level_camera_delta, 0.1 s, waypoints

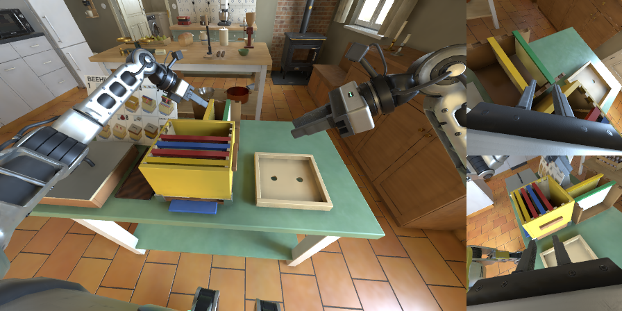R 150 213 296, -72 64 25, 32 0 95, 32. L -118 277 541, 62 70 35, 61 -15 -78, 33. Base. Head 9 46. Camera 513, 0 72 69, 100 0 0

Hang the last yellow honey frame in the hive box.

R501500500500500500500 L501516548502466503500 B500500500 E499500
